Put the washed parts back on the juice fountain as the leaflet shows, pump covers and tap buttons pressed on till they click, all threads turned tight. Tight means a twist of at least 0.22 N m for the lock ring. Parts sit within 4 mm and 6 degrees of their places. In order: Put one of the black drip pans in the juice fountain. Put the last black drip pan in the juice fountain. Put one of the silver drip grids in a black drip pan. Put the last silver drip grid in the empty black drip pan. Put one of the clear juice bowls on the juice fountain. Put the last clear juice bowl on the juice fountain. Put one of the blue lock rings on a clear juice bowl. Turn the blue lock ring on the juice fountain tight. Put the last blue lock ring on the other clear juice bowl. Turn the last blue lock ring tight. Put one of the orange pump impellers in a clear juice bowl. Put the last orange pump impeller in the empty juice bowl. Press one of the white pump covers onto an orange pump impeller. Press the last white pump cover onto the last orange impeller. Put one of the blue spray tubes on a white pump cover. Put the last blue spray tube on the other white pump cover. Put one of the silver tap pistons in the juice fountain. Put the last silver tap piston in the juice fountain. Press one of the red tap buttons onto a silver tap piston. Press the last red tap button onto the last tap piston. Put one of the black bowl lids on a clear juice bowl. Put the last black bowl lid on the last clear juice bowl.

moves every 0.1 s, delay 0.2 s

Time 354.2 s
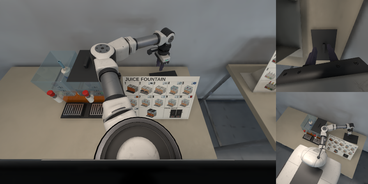C558 R538644390500600499466501594034e466573334 E500558

R530537509501511500500
R518533506501506500500
R507526502501502499500
R501514501
hold
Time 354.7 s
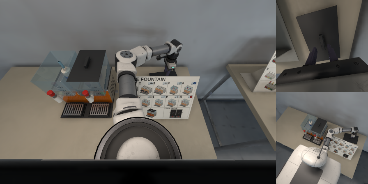C558 R553663394499600499484501599034e486584339 E500558

R500500500500500500500
hold
R499502500
R499512500
R499524501
R500528500
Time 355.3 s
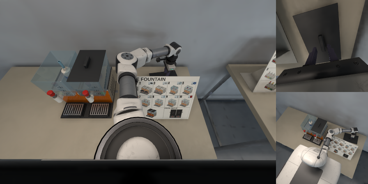C558 R553667395500600500485500599034e486586339 E500558

R500524500
R500514500
hold
hold
R500500499500501500466
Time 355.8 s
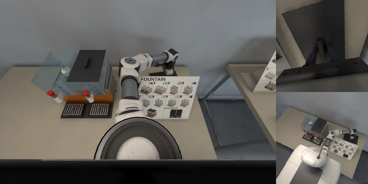C558 R553678395499600500485500599034e489592338 E500558

hold
hold
hold
hold
hold
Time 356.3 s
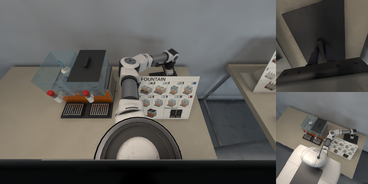C558 R553678394499600500486500599017e489592338 E500558

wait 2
R500489501
R500478501
R500469500e492486501
R500466499e492486501
R500470500
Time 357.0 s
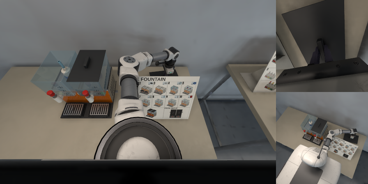C558 R553673395499600500485500599015e488589338 E500558

R500479500
R500489500
R500496500
hold
hold
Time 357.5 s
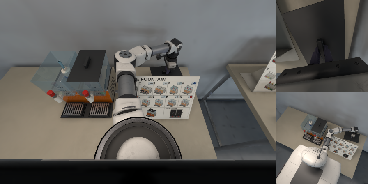C558 R553660395500600500485500599015e485584339 E500558

R499486500
R497470500
R491457498
R485452496
R475454495
